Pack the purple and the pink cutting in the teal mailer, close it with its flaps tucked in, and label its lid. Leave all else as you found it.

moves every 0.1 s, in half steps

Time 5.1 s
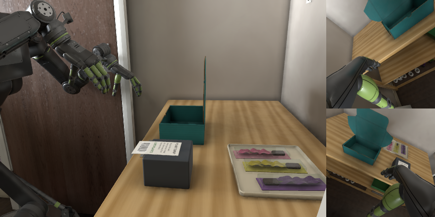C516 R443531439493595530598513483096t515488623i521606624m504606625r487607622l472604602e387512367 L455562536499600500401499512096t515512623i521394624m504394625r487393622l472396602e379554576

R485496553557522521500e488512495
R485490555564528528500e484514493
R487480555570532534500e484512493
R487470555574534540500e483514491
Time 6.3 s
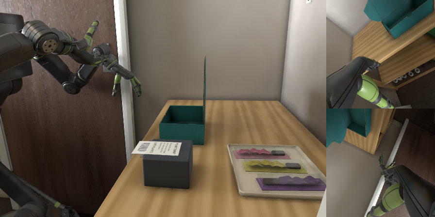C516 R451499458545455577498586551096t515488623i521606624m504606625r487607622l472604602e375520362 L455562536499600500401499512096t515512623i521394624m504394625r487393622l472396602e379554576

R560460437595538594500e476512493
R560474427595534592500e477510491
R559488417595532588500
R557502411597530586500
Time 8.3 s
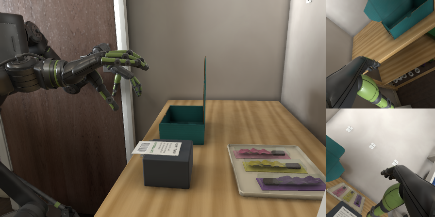C516 R480525394578562505562421503096t515488623i521606624m504606625r487607622l472604602e359524357 L455562536499600501401499512096t515512623i521394624m504394625r487393622l472396602e379554576

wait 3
R498496502
R496494502
R496494502
hold
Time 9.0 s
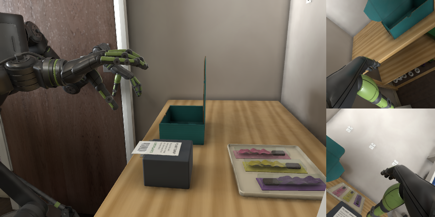C516 R480524394578562504562421504096t515488623i521606624m504606625r487607622l472604602e359524356 L455562536499600500401499512096t515512623i521394624m504394625r487393622l472396602e379554576

hold
hold
B503496505
B508489515
B516479528
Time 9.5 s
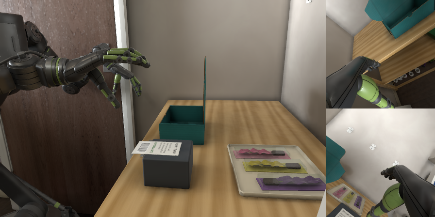C516 R482524396579562506561421505096t515488623i521606624m504606625r487607622l472604602e363524355 L455562537499600500400499510096t515512623i521394624m504394625r487393622l472396602e379554574

B524470540
B530463551
B535457559
B539453566
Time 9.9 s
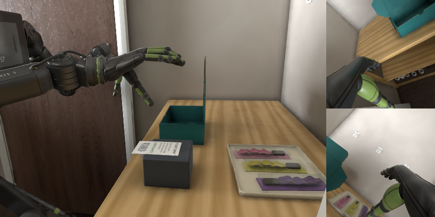C516 R500524400577562515560421512096t515488623i521606624m504606625r487607622l472604602e391524344 L456562536499600500400499498096t515512623i521394624m504394625r487393622l472396602e376554564

B542451569
B543449572
B543449571
B540452567
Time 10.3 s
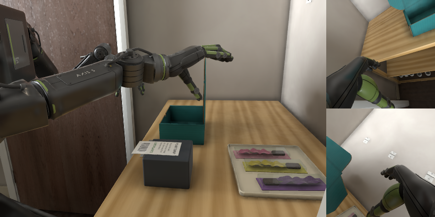C516 R530524413572562531557421525096t515488623i521606624m504606625r487607622l472604602e435524336 L459562538499600500403499477096t515512623i521394624m504394625r487393622l472396602e374554548

B536457561
B532462554
B526468544
B518476532
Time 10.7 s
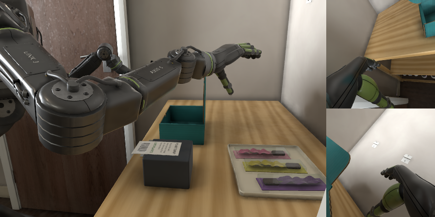C516 R555525431565562544551421535096t515488623i521606624m504606625r487607622l472604602e470524337 L461562539499600500409499459096t515512623i521394624m504394625r487393622l472396602e375554535

B511486519
B504495508
hold
hold
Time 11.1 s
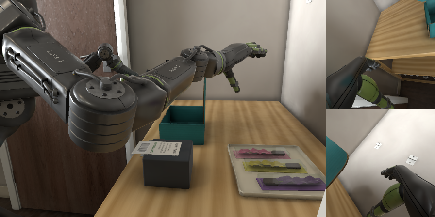C516 R559524434563562546550421537096t515488623i521606624m504606625r487607622l472604602e478524337 L461562540499600500410499456096t515512623i521394624m504394625r487393622l472396602e375554533

hold
R504502498
hold
hold
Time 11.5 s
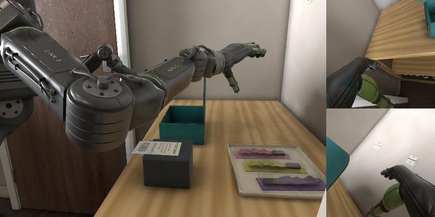C516 R559524435564562546550421537096t515488623i521606624m504606625r487607622l472604602e477524338 L461562540499600500410499456096t515512623i521394624m504394625r487393622l472396602e375554533

hold
hold
hold
R492486504492496502500t500506501i500494501m500493500r500493500l500495503
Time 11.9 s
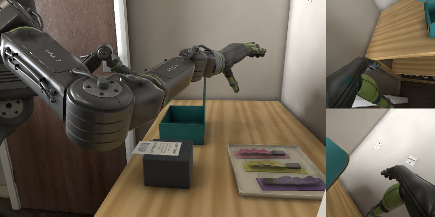C516 R558524435564562546550421537096t515488623i521606624m504606625r487607622l472604602e477524338 L461562540499600500410499456096t515512623i521394624m504394625r487393622l472396602e375554533

R486474507484494503500t500512501i500488501m500488500r500488500l500491505
R484472507478490505500t500513501i500486501m500488500r500488500l501491504
R486484507473486508500t500512500i500489500m500488500r500488500l501490504 L498498500
R492498504469486510500t500502500i500501500m500499500r500494500l500495502
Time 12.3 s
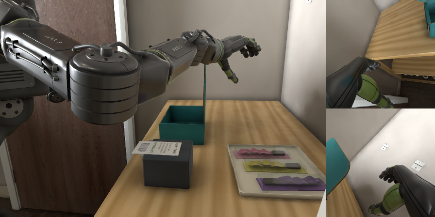C516 R556521436558571541549430552074t515502624i521590626m504592625r488592622l473593607e481512336 L461562540499600500410499456096t515512623i521394624m504394625r487393622l472396602e375554533

R498510498469484510500t500510500i500496500m500497500r500494500l500495502
R502520492469482510500t500505500m500495500r500496500l500496501
R509528488471482510500i500497500m500495500
R511538487471482510500i500497500m500495500
